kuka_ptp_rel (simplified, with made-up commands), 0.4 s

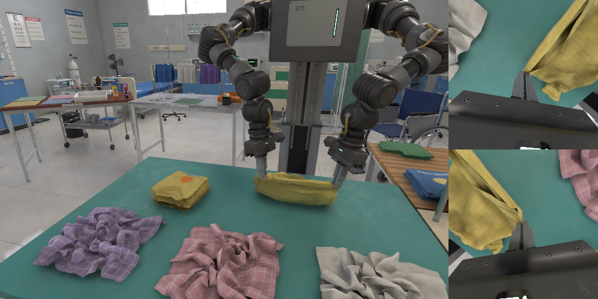R joints 73 16 -110 72 -52 -8 81, 568 -126 896, 10 14 -98, 90 -43 3, 3. L joints 69 14 -102 69 -57 -12 78, 568 102 896, 10 -14 -98, -90 -44 -3, 2. Torso joints 923. Base. Camera 1306 -47 1277, -89 -25 -37, -27 96 0

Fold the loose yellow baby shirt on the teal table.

R: PTP_REL {A1 2.74, A2 1.32, A3 1.01, A4 4.21, A5 -2.67, A6 -0.06, A7 2.60}
R: GRIP(0.0)
L: PTP_REL {A1 2.25, A2 1.29, A3 1.65, A4 4.14, A5 -3.30, A6 -0.36, A7 2.73}
L: GRIP(0.0)
SET_torso({t1 -27.3})
